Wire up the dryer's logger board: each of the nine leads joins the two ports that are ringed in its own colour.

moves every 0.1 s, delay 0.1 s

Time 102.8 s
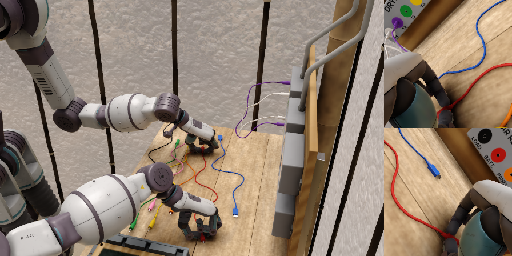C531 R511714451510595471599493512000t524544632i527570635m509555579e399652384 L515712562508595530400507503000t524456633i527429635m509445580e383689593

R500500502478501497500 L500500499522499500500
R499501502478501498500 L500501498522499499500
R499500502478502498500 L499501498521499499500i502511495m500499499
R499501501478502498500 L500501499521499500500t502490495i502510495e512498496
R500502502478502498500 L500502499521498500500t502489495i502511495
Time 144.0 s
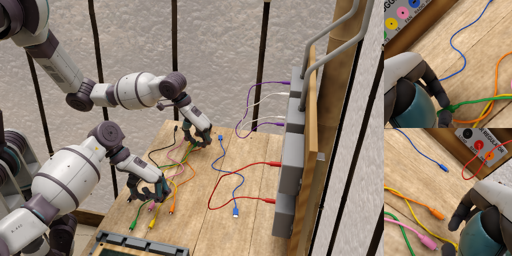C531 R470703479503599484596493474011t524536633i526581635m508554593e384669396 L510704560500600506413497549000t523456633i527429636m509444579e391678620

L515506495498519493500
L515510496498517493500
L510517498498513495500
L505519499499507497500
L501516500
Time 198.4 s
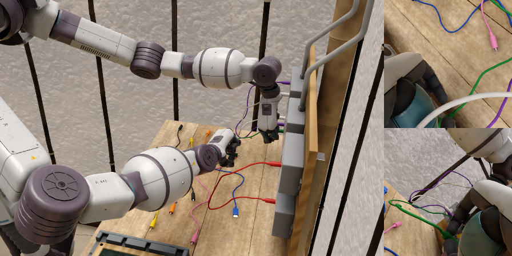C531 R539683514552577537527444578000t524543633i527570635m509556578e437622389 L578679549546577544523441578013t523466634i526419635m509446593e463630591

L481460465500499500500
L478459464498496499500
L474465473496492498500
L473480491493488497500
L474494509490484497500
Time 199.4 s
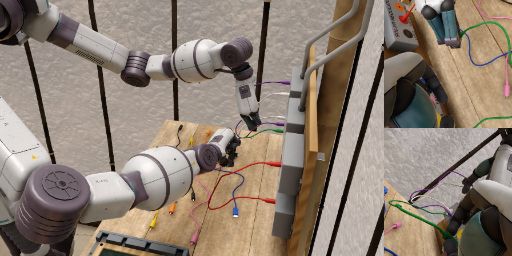C531 R539683514552577537527444578000t524543633i527570635m509556578e437622389 L555666546537582542487460590011t524464633i526420635m509446593e446648606

L481518533490482496500
L480519533490482496500
L479519534491482495500
L479519534491482495500
L479519534491482495500
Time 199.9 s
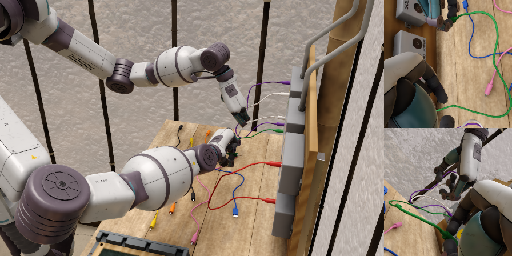C531 R539683514552577537527444578000t524543633i527570635m509556578e437622389 L545675562531587538456478587011t524464633i526420635m509446593e427660618

L478520535491482496500e456522515
L478520535492482496500e455522512
L477520536492482496500e454520510
L477521537492482496500
L477521537492481496500
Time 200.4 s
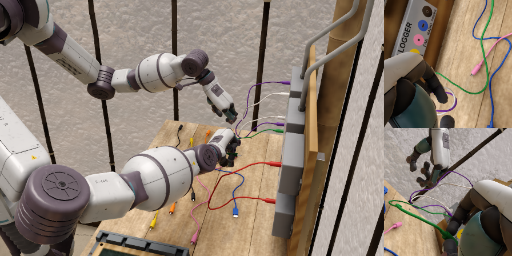C531 R539683514552577537527444578000t524543633i527570635m509556578e437622389 L534685580525591532430494571011t524464633i526420635m509446593e404671625

L477525536492482496500
L479527533493483497500
L483527528494486497500
L490522516497492498500
L496516506
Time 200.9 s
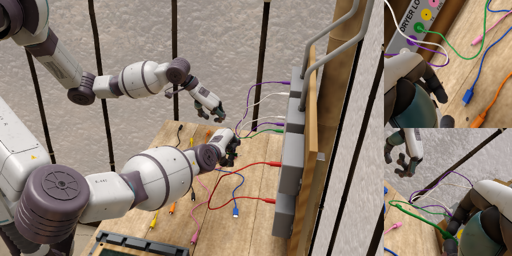C531 R539683514553577537527444578000t524543633i527570635m509556578e437622389 L524698596522594527413507548011t524464633i526420635m509446593e384677626

L500508500
hold
hold
hold
hold
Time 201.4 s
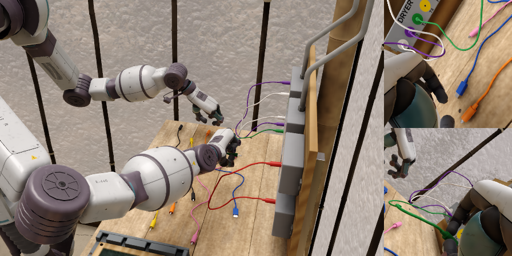C531 R539683514553577537527444578000t524543633i527570635m509556578e437622389 L523701597522594527412507548011t524464633i526420635m509446593e384677625

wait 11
Re497506500
Re494511501
Re489520502
Re482533504
R499500501e475546507
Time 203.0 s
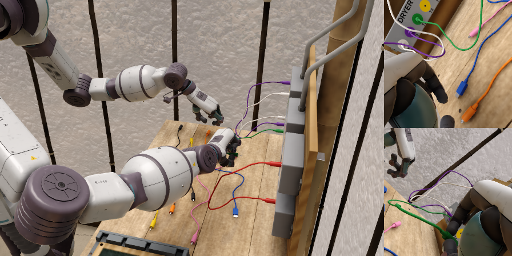C531 R540683514553577536528444578000t524543633i527570635m509556578e436624390 L523701597522594527412507548011t524464633i526420635m509446593e384677625

Re470555511
Rt501505498e467559515
Rt501506497i501494496e468555517
Rt501508497i501493496e474544518
Ri501492496e479538520
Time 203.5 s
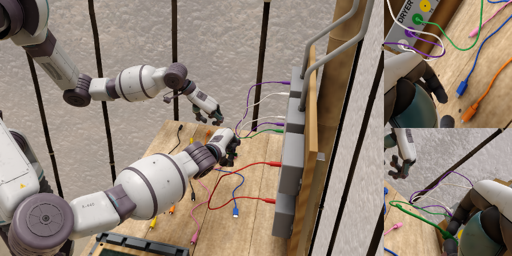C531 R539683514552577537527444578000t524543633i527570635m509556578e424647396 L523701596522594527412507548011t524464633i526420635m509446593e384678625

Ri501493496e479538524
Rt502509496i502492495e479537527
Rt502510495i502490494e480533528
Rt502511495i502489494e487522519
hold
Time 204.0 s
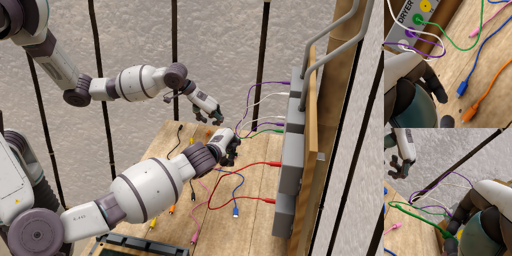C531 R539683514552577537527444578000t524543633i527570635m509556578e414663408 L523701597522594527412507548011t524464633i526420635m509446593e384677625

Rt501507497i501492496
R501499499t501504498i501495497
hold
hold
R496496507
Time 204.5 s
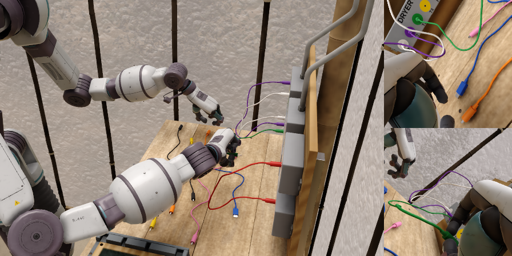C531 R539683514552577537527444578000t524542633i527570635m509556578e414663408 L523701597522594527412507548011t524464633i526420635m509446593e384678625

R494490515
R501481527
R514474535
R526469539t501506498
R532470538t501505498
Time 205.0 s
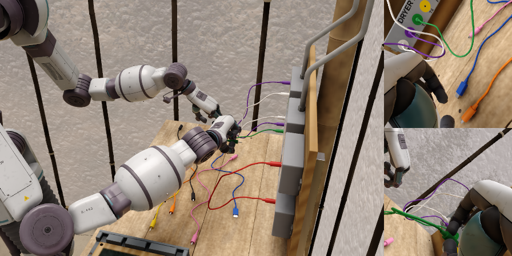C531 R543673527552577537527444578000t524543633i527570635m509556578e422663417 L523701596522594527412507548011t524464633i526420635m509446593e384678625

R534470536t501506498i501494497
R534469535500500499500t501507497i501493496
R534468534t501509497i501492496
R533467532t501510496i502491495
R530465520t502511495i502490494
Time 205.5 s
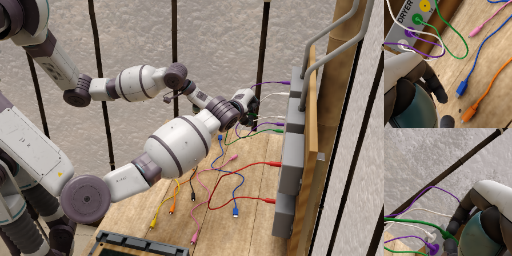C531 R560658544553576537526444578000t524543633i527570635m509556578e441654435 L523701596522594527412507548011t524464633i526420635m509446593e384678625

R527465505i502489494
R527475493t502512495i502488493
R527488490t502508497i502491496
R523498492t501507497i501492496
R516499496t502508497i502491496
